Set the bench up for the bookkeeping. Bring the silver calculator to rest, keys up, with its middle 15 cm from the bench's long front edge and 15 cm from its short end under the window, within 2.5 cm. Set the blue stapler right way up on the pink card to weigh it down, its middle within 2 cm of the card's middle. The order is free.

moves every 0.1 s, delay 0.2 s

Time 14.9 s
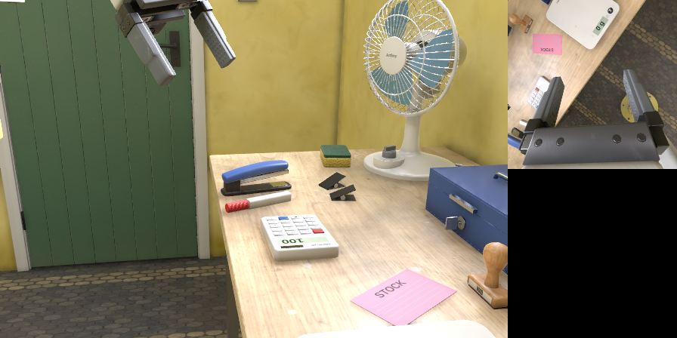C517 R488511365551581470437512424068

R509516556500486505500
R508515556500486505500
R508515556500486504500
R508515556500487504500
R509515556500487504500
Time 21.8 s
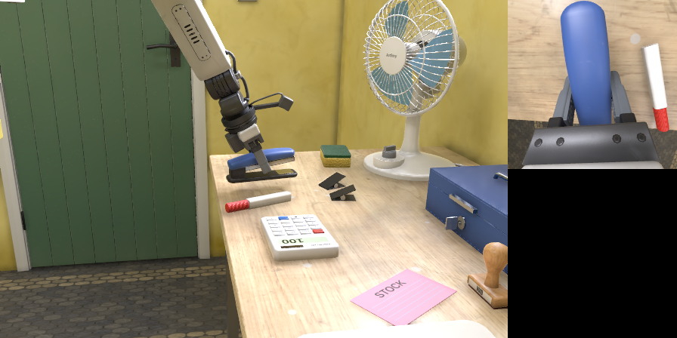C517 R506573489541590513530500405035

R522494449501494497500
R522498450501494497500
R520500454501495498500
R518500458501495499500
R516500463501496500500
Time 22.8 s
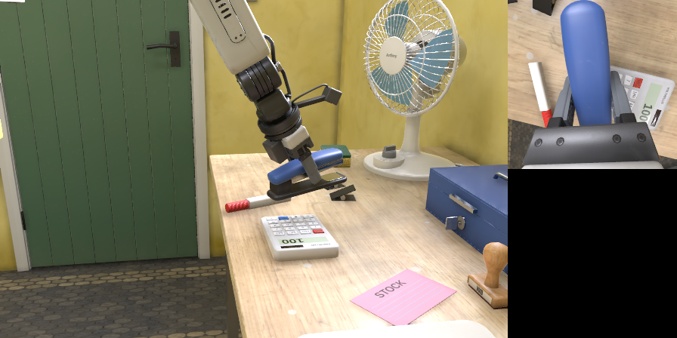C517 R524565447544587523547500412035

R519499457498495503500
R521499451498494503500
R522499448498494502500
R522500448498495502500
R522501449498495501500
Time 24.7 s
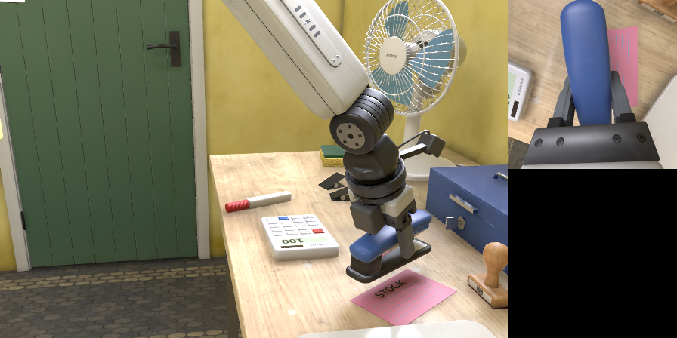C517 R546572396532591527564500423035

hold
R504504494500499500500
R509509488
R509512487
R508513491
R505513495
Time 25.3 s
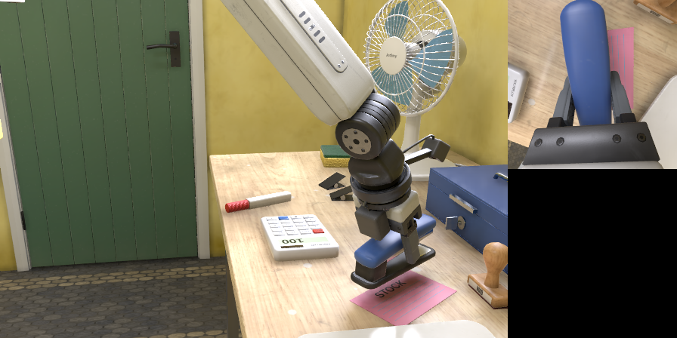C517 R548574394532591527564500423035

R502512498
R500508499
R500505499500500500523
hold
hold
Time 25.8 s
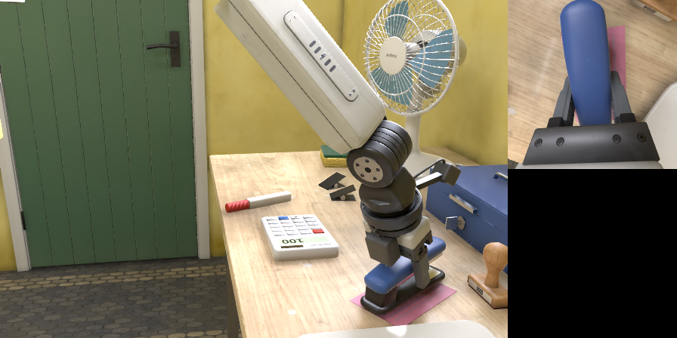C517 R550581391532591527564500423035

hold
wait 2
R500489501
R500477501
R498465503500501499500
R495461507500501499497
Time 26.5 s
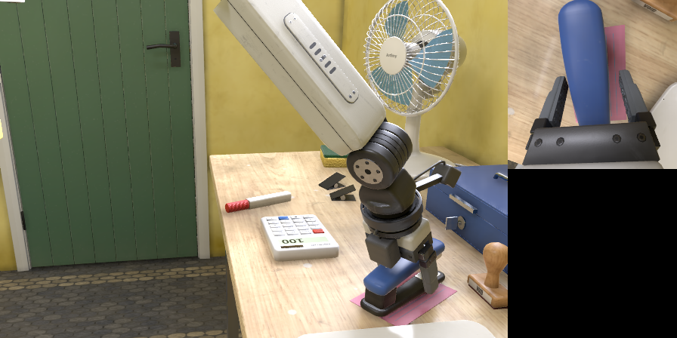C517 R550581391532591527564500423058

R488464520500501499500
R480474532500502500500
R474486540
R472495544499502501500
R471499545499503500500
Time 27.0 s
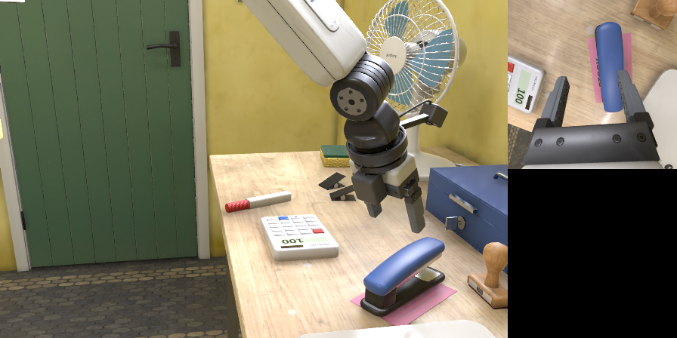C517 R545562399534590526562499422055

R471500545500503499496
R471500545500502499500
R472500545500502499500
R472500545500502499500
R471499545501502499497
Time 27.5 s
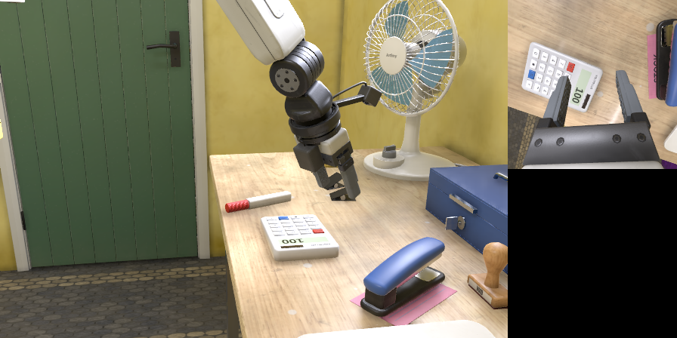C517 R530561423536590524559498419051

R471499545501502499500
R472500545500502498500
R472504545500503499500
R473508543500503499497
R476514537499502500500
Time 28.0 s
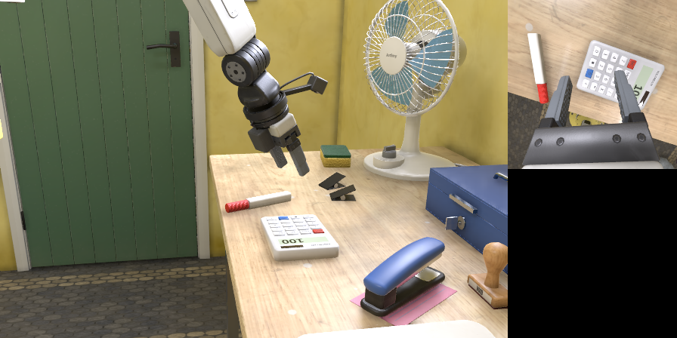C517 R515561446539589523555497417048

R480519531499502501500
R485520524499502501500
R489519517498501501500
R494513510499501501500
R498505504
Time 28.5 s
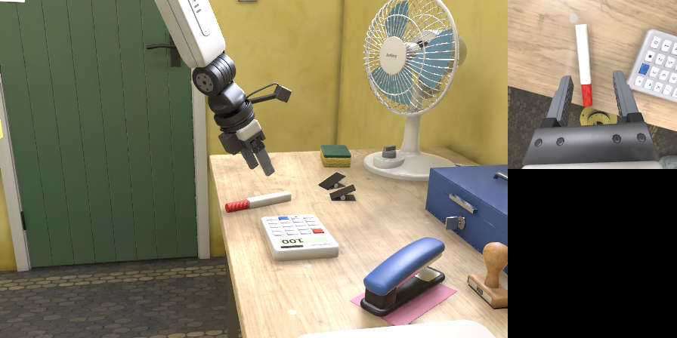C517 R503568465540589520552496414045

hold
hold
R500500500
hold
R500505499500501500500
R500514498499503501500
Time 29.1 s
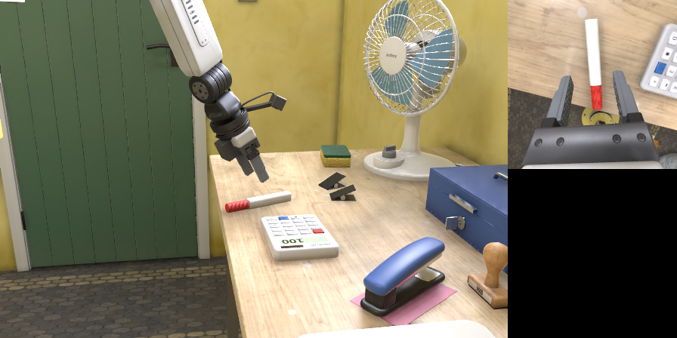C517 R501572467540590518551495414045

R500521498499503501500
R500523499
R500521499
R500517500
R500511500
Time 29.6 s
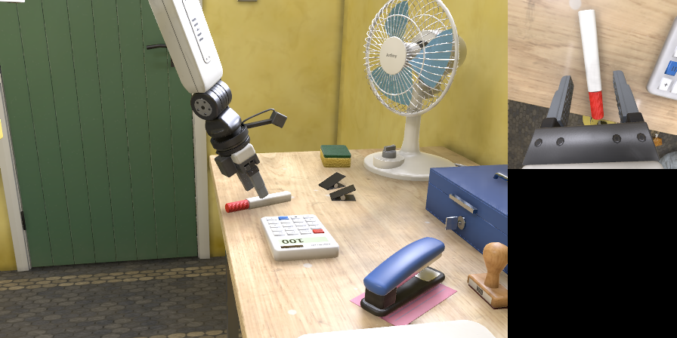C517 R501580467539591516548495413045

hold
hold
R500499500500500500466
hold
R500500500
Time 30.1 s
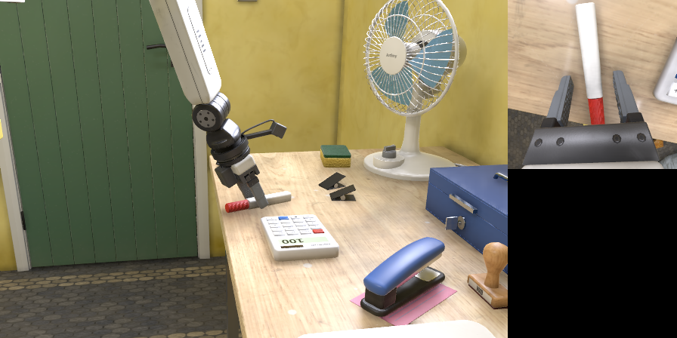C517 R501584467539590516548495413045

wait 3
R500500500500500500490
hold
R502494499500499500500
R507483498501497500500
R516472495501493499500
R526466492502489499500
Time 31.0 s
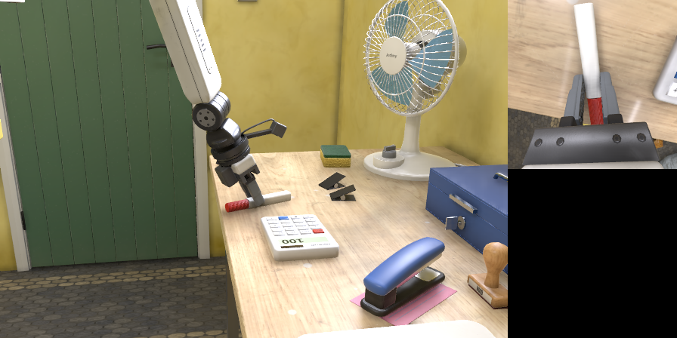C517 R502583466539590516549495413017

R530472491502489499500
R528484491501491499500
R526494492499492500500
R525497492499493500500
R530498490499492500500
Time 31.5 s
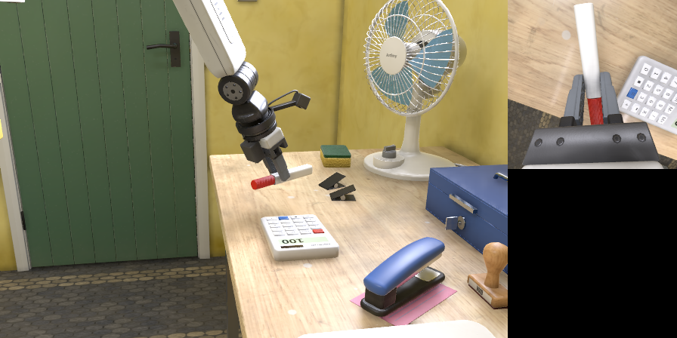C517 R514570463537589525562496422017

R540499487499490500500
R548503484499488501500
R549511484499486500500
R542520486499486500500
R530528490499489500500
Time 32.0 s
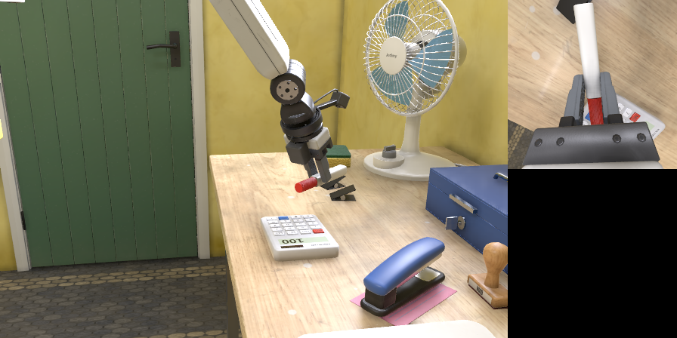C517 R530569457533590529573495432017

R519528494500492499500
R510523497500496499500
R504515500
R501509501500500500500
R500504500500500500527
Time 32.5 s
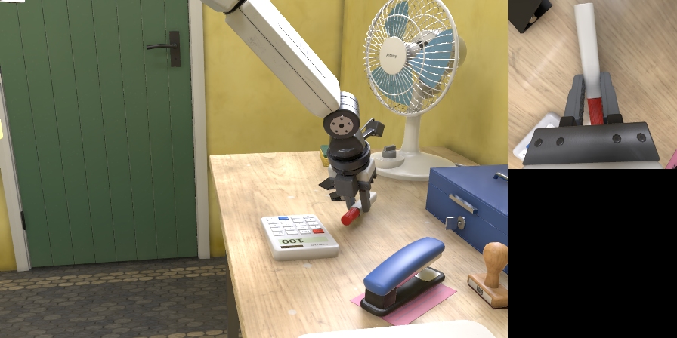C517 R547582452526590534585495448017

hold
hold
hold
hold
hold
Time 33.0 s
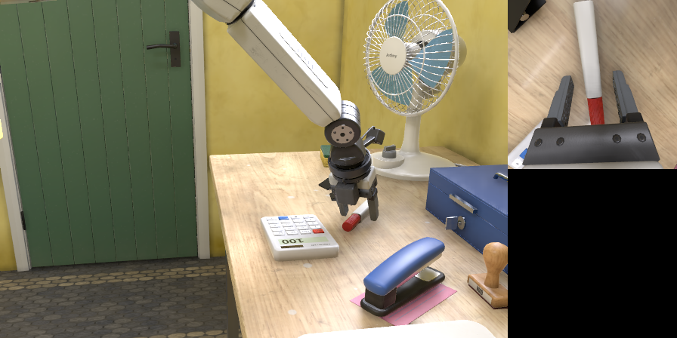C517 R547584452526591534585495448044

R499488500
R496476498500499500486
R487468489501497501500
R475469479501495502479
R466479470501494502500
R460491466501493502490
R459498464501493502500
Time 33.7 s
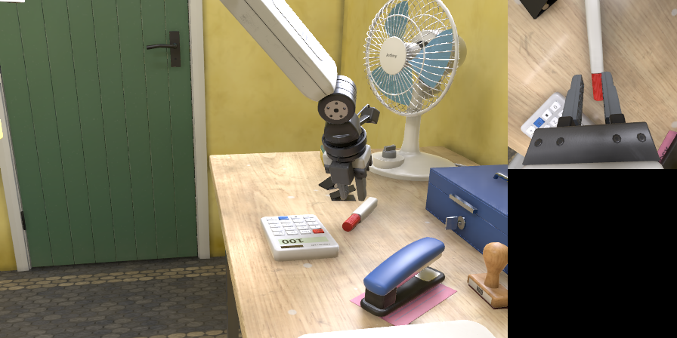C517 R542573447524590535587496451017

R462500467500494502495
R469500474500495502500
R478500482500496501500
R489500491
hold
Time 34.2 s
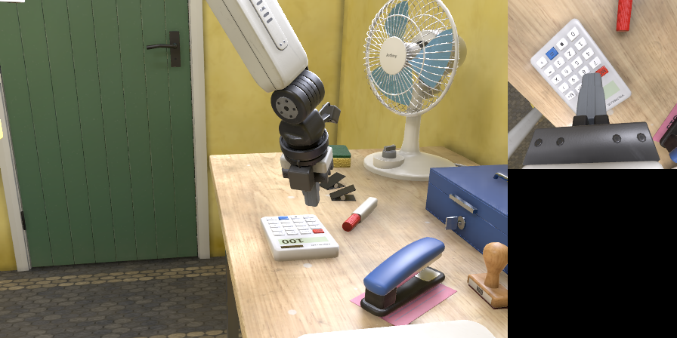C517 R523570431518591538592499460000

hold
hold
R500500500
hold
R500500499
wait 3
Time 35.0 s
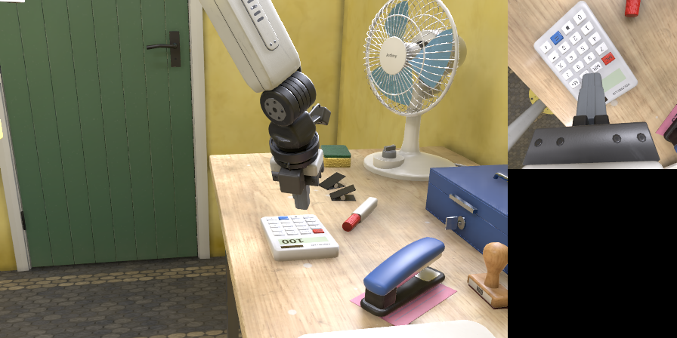C517 R519570428516591539593500463000

R500509498
R500517497501500501500
R499520497
R499519498500500500500
R500517498
R500514499
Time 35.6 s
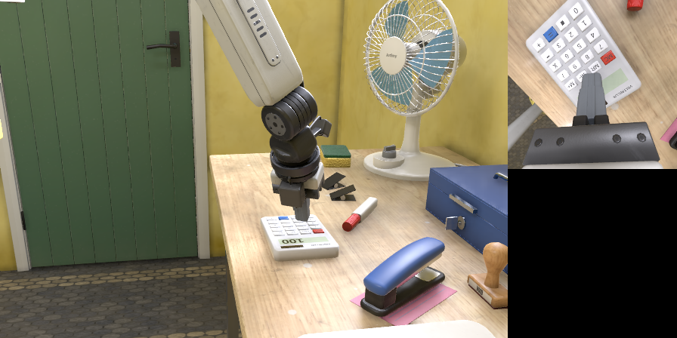C517 R519576427515590540593501463000

R500508499
hold
R500503500
hold
R500503502
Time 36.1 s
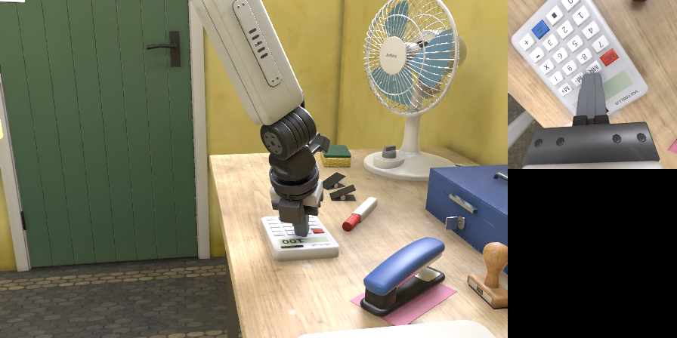C517 R519581426516590540593500463000

R499504508
R498505518
R496505530
R495504541
R495504548
R495504552
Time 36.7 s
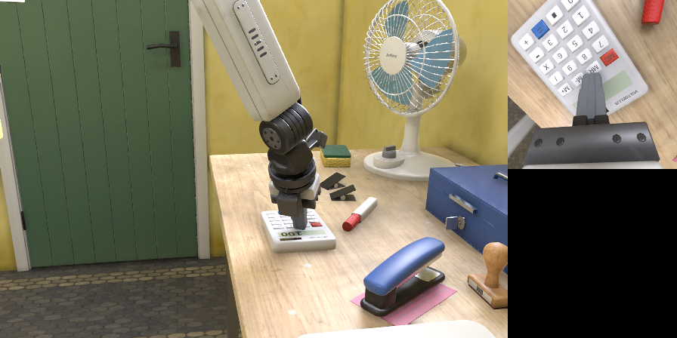C517 R519581435516591539593500463000

R495504554
R495504555
R494503555
R494503555
R495503555
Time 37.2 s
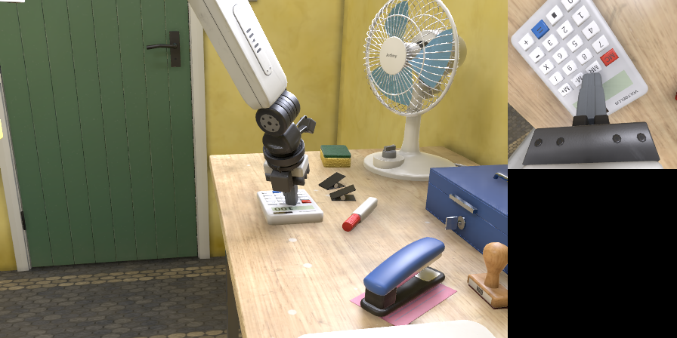C517 R517581462516591539593500463000

R495503555
R495503555
R495503555
R495503555
R496502553
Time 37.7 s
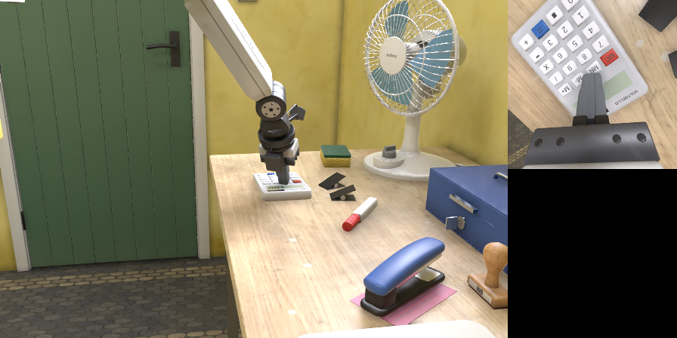C517 R516581487516591539593500463000

R496502549
R497502544
R497502534
R497502524
R498502513
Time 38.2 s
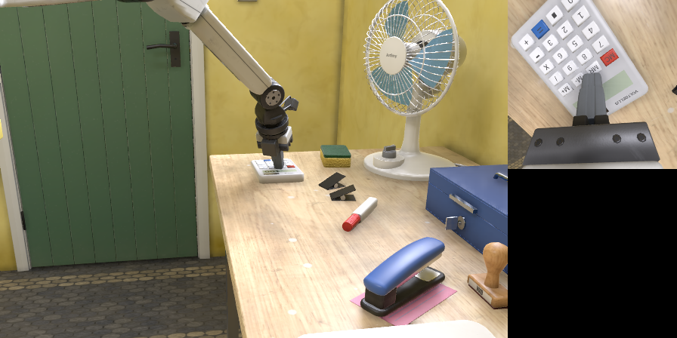C517 R514581515516591539593500463000

hold
hold
hold
R500491498500500500510
R502479493500501500509
R510472480500502499500
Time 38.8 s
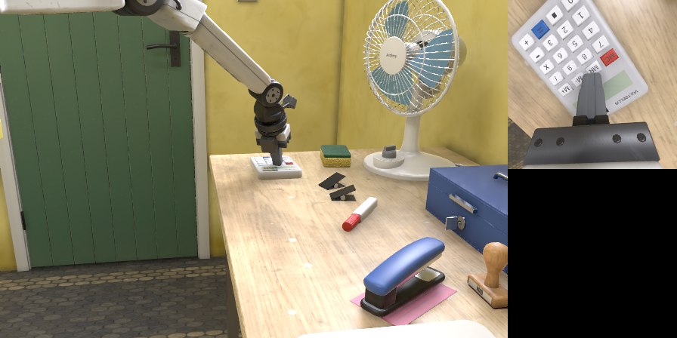C517 R514581519516591539593500463000

R517476466499502499507
R523486455499503499500
R524496451499503499507
R525501449499503499500
R525501449500503499506
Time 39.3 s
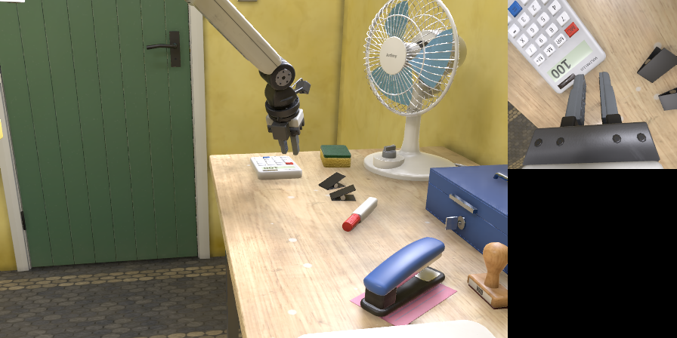C517 R521571504519591538591498459022

R525501448500503499500
R525502448499503499507
R525501449
R524501450499503499506
R524501451500503499500
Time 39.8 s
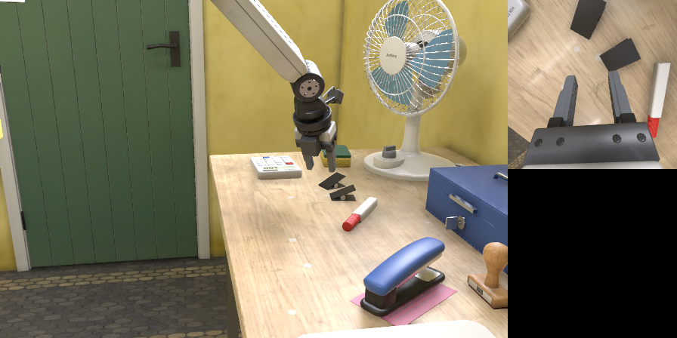C517 R534571476522591536589496455035

R523501454500503499503
R518501463
R512501474499501500500
R506501487
hold
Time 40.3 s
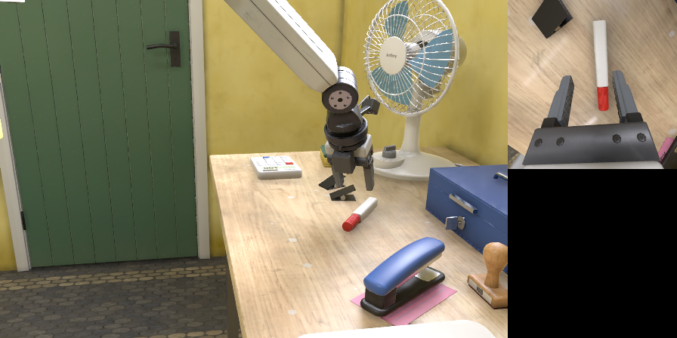C517 R546572453525590535587495451044

R500500500
R500500500
R500501500
R501509500500502499500
R501517500500503499500
R500522500500502500500
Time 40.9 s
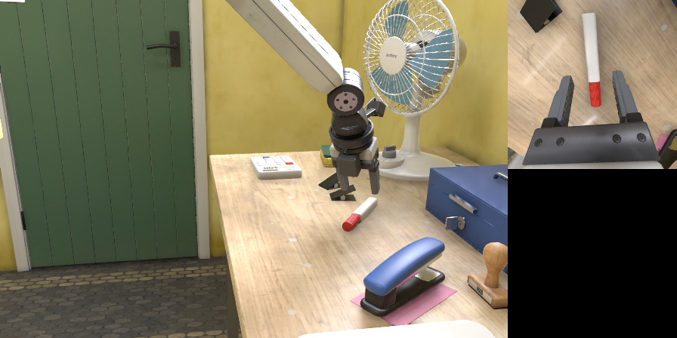C517 R547572451525591534587495451044

R500523500
R500520500
R500515500
R500508500
hold
